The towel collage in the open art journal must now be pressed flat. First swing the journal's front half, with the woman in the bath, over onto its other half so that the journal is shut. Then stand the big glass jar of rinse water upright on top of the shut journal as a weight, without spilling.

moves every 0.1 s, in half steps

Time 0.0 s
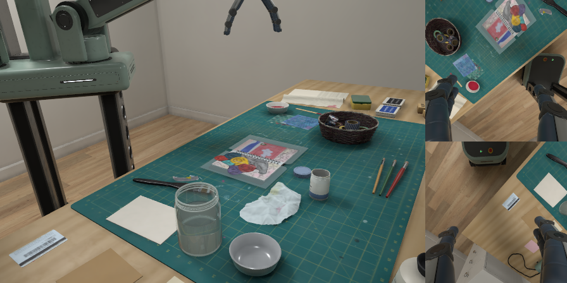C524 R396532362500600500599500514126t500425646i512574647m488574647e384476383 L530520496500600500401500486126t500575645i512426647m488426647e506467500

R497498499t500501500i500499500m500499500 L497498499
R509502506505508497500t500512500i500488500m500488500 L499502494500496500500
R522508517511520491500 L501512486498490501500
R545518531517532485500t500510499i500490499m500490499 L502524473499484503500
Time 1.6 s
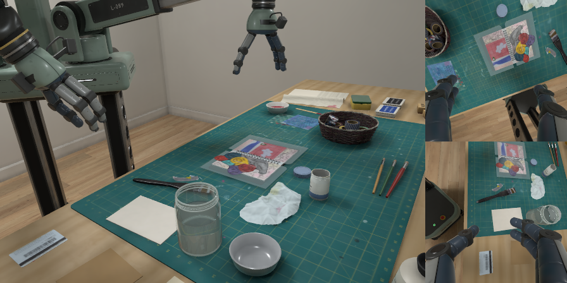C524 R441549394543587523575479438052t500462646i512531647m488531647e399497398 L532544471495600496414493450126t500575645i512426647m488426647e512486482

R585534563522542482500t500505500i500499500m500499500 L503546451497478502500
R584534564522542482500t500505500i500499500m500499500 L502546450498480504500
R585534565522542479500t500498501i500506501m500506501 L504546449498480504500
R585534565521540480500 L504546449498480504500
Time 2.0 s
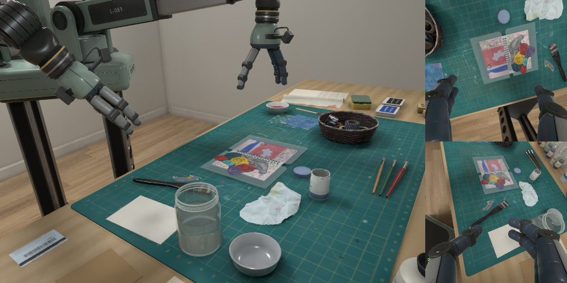C524 R456555404557579522556482419044t500468645i512529646m488529646e404505408 L533552462493600494420491440126t500575645i512426647m488426647e513493476

R585534565521540480500 L505546450497478502500
R585536565522540482500 L503546451497478502500
R585534565522542482500 L502546450498480501500
R585536565523542481500 L501542452499480503500
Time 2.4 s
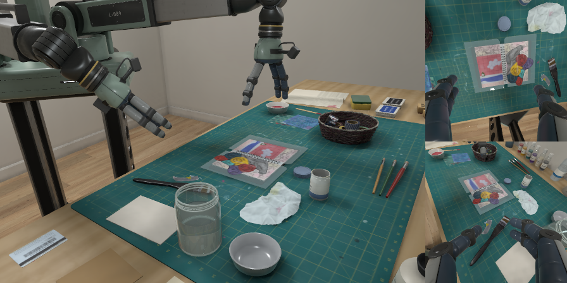C524 R471561415569571516534488407047t500467645i512531646m488531646e409515420 L534560454492599492428489431126t500575645i512426647m488426647e515500470

R585534565522542479500 L501538460499480503500
R576532559521540480500 L502528468498478504500
R563524548521540480500 L500522477497480502500
R542516533517532485500 L499512484497484502500
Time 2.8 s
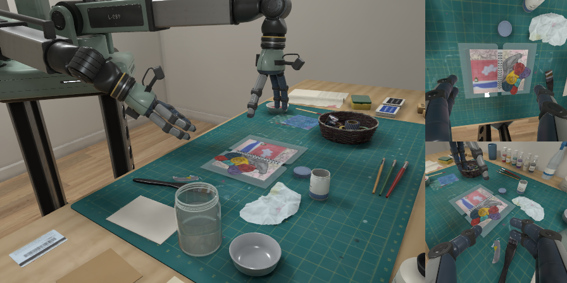C524 R484566424579561507511497401047t500467645i512531646m488531646e415524433 L534566449492599490437487423126t500575645i512426647m488426647e516505465

R520508518511520491500 L499504491498490501500
L498500497
hold
R498498501
hold
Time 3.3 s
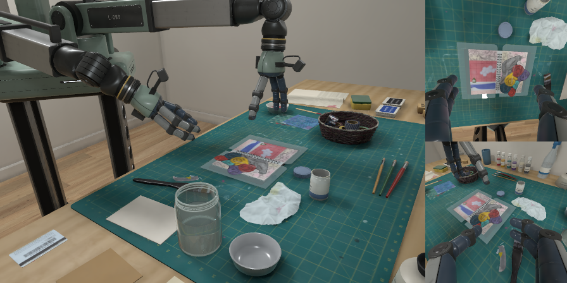C524 R486567425581559504505500400047t500467645i512531646m488531646e416527437 L534566448491599489440486421126t500575645i512426647m488426647e516506465

hold
hold
R496496498 L497494499
hold
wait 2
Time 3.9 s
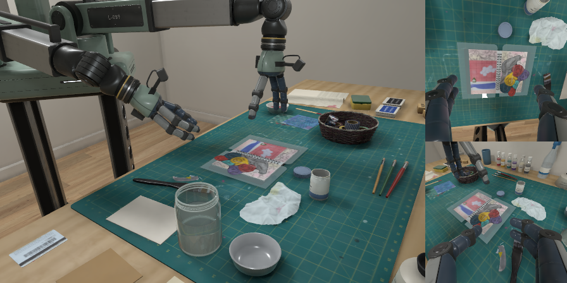C524 R486567425581559504505500400047t500467645i512531646m488531646e416527437 L534566448491599489440486421126t500575645i512426647m488426647e516505465

R498498501t500501500i500499500m500499500 L497500499
R508508509t500512500i500489500m500489500 L495516503
R520518518 L491540508
R537534529499502503500t500512500i500488500m500488500 L488570515
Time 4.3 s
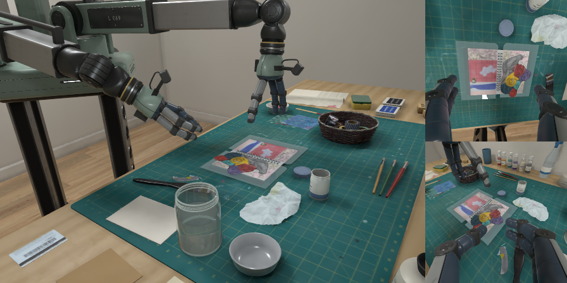C524 R488568427581559504505500400028t500477645i512522646m488522646e417528438 L533570449491599489440486421126t500575645i512426647m488426647e516508466

R549546538t500504499i500497499m500497499 L487592517
R556552545t500514495i500489497m500489497 L487600517
R559554546t500503499i500498499m500498499 L490596513
R552550543501500502500t500512495i500490497m500490497 L491580508
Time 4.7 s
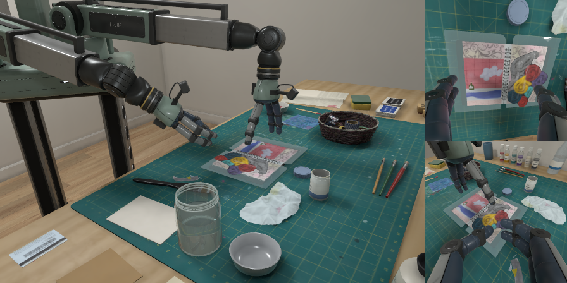C524 R497577434580560503504500400011t500487643i512515645m488515645e426534443 L532586451491599489440486421126t500575645i512426647m488426647e514521468

R544542537499500503500t500496503i500501502m500501502 L493560504
R533530527499500503500t500504500i500497500m500497500 L497542502
R523522521t500494503i500504502m500504502 L498526501
R513512510t500495502 L498514501
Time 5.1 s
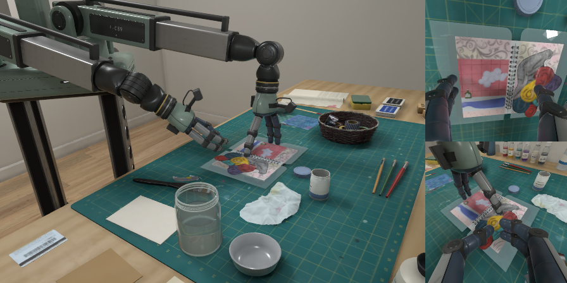C524 R503583438579561503504500400010t500487644i512514646m488514646e432539447 L531593452491599489440486421126t500575645i512426646m488426646e514528468

Rt500495502
Ri500501501m500501501 L497504499
hold
hold
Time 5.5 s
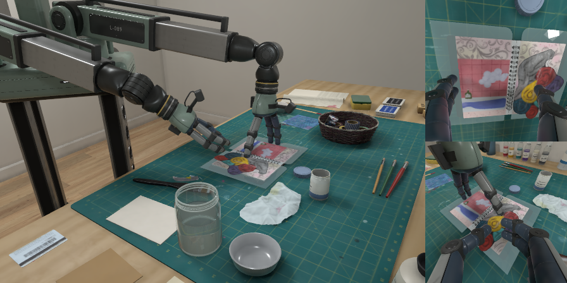C524 R503583439579561503504500400016t500483646i512516647m488516647e433540448 L531594452492599490440487421126t500575645i512426646m488426646e513529468

Rt500505500i500495500m500495500 L502504503
L505504509
Rt500505500i500494500m500494500 L510506517
Rt500505500i500494500m500494500 L517506525
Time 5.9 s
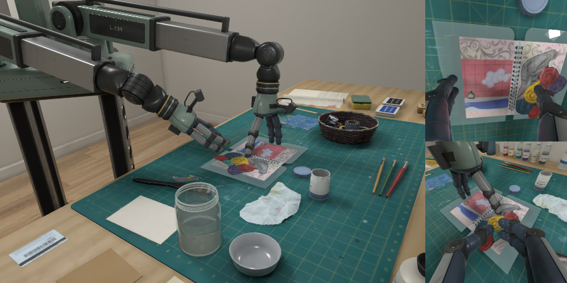C524 R503583439579561503504500400005t500489646i512511647m488511647e433540448 L532594454492599490440487421126t500575645i512426647m488426647e514529469

Rt500505500i500494500m500494500 L522506536
Rt500505500i500494500m500494500 L527506544
Rt500504498i500496498m500496498 L529504550
Rt500514493i500489495m500489495 L531500554
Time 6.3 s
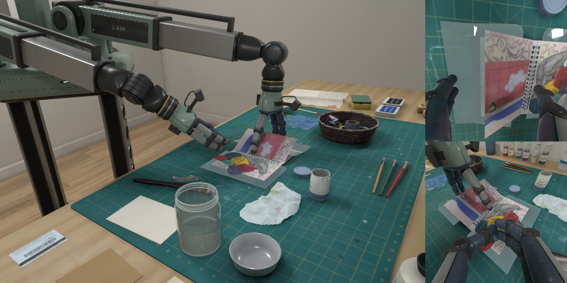C524 R503583439579561503504500400000t500494645i512504646m488504646e433540448 L537594461492599490440487421126t500575645i512426646m488426646e518529474

Rt500524486i500481490m500481490 L522490540
Rt500526484i500479489m500479489 L509480518i500501501
Rt500518489i500485492m500485492 L491480489
Rt500511494i500491496m500491496 L476484468
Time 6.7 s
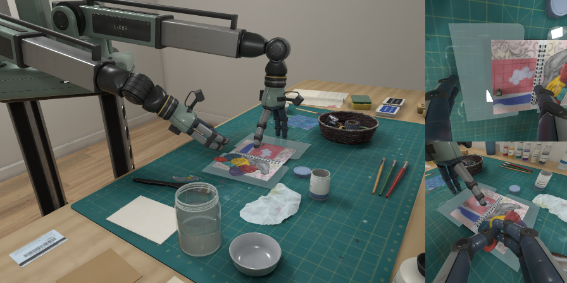C524 R503583439579561503504500400000t500499643i512502645m488502645e433540448 L538592463492599489440486421126t500575645i512426647m488426647e520528478

Rt500504497i500496498m500496498 L476492468
Rt500498500i500501500m500501500 Li500500499
Rt500498500i500502500m500502500
R498498501
Li500499500
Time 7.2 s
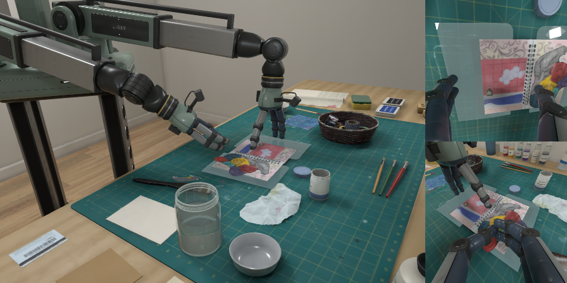C524 R503583439579561503504500400000t500496644i512504645m488504645e433540448 L536592460491599489440486421126t500575645i512426646m488426647e518527475

hold
L490496487500496500500
L478494464500488500500
L473502456500486500500
L478516464
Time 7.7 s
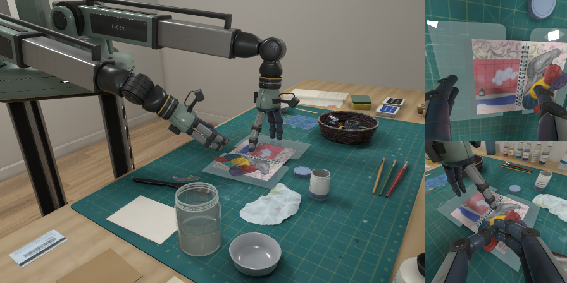C524 R503583439579561503504500400000t500496644i512504645m488504645e433540448 L534592456492599489444486419126t500575645i512426647m488426647e515527472

L493522488
Ri500499500m500499500 L506516510
L518506529
L524504544
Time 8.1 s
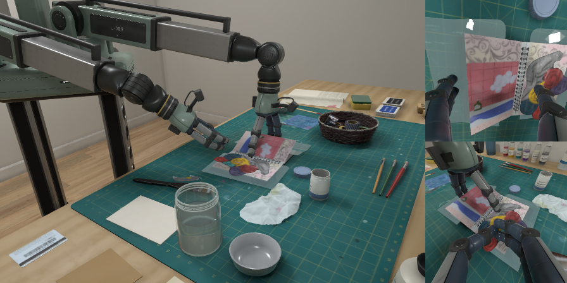C524 R503583439579561503504500400000t500495644i512504646m488504646e433540448 L534594456493599489445487417126t500575645i512426647m488426647e515529471

L529504550
L532502556
Rt500501500 L532502560
L532502560
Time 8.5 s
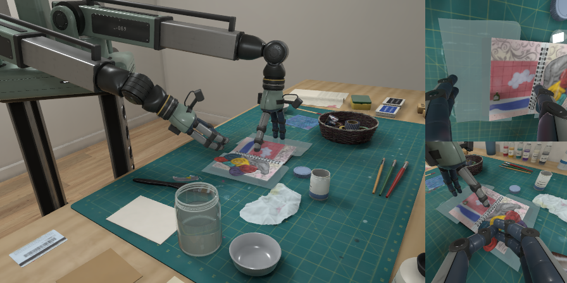C524 R503583439579561503504500400000t500495644i512504646m488504646e433540448 L539594464493599489445487417126t500575645i512426647m488426647e519529478

L527502552
L515502533
hold
L501502506
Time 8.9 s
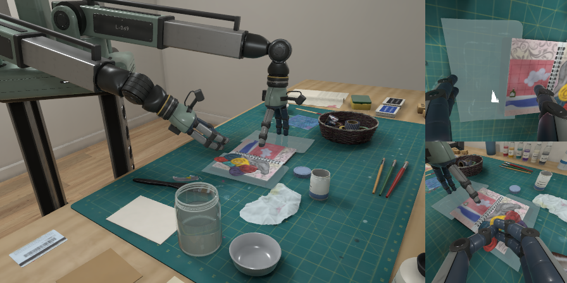C524 R503583439579561503504500400000t500496644i512504646m488504646e433540448 L542594470493599489445487418126t500575645i512426647m488426647e523529483

hold
hold
L498488501498498501500i500500499
L494478494
L476476465
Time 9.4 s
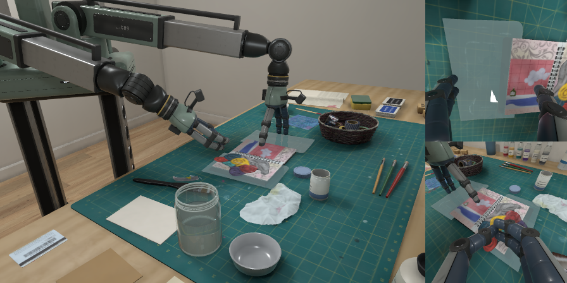C524 R503583439579561503504500400000t500496644i512504646m488504646e433540448 L542593470493599489445487417126t500575645i512427646m488426647e522528484

L457484437i500499500
L457504437
L474520462
L501520502
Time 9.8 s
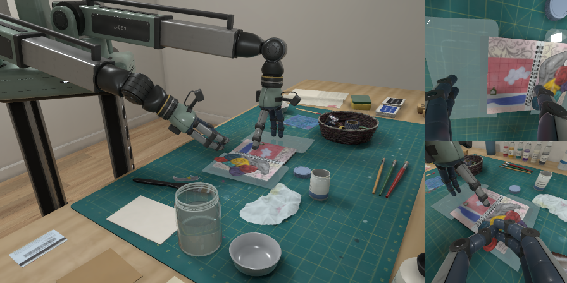C524 R503583439579561503504500400000t500496644i512504646m488504646e433540448 L536593462492599489446486417126t500575645i512426646m488426647e517528477

L523512537
L540504565
L548504578
L551502583
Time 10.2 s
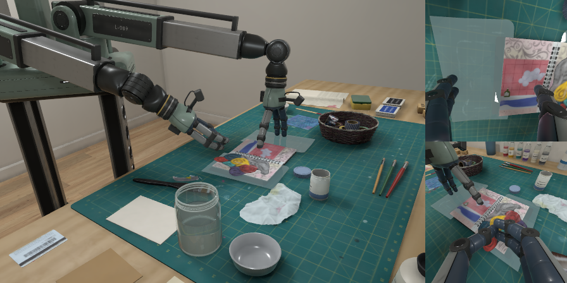C524 R503583439579561503504500400000t500496644i512504646m488504646e433540448 L541594469493599489446487417126t500575645i512426646m488426647e522529483

L546500579
L533486557
L514474531
L487464501
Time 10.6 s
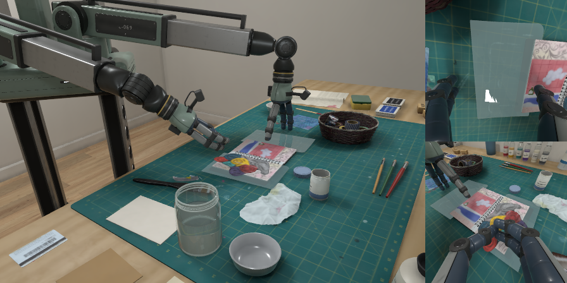C524 R503583439579561503504500400000t500496644i512504646m488504646e433540448 L548593479492599489446486417126t500575645i512426646m488426647e528528491

L461464482
L435474463
L419486451
L415496449502500499500
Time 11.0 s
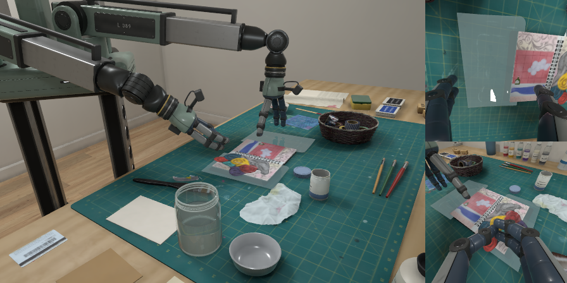C524 R503583439579561503504500400000t500496644i512504646m488504646e433540448 L539589475493599488446486417126t500575645i512426646m488426647e519524488

L424500457
L449500470
hold
hold
